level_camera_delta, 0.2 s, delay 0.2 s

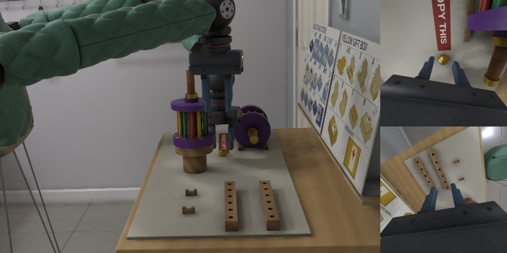R 48 250 1110, 0 100 0, -97 0 22, 35. L 75 467 1523, 0 100 0, 93 0 -36, 45. Camera 509, -1 26 97, 100 5 0

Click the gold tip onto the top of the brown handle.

R501500500500500500500 L500520501500500500501
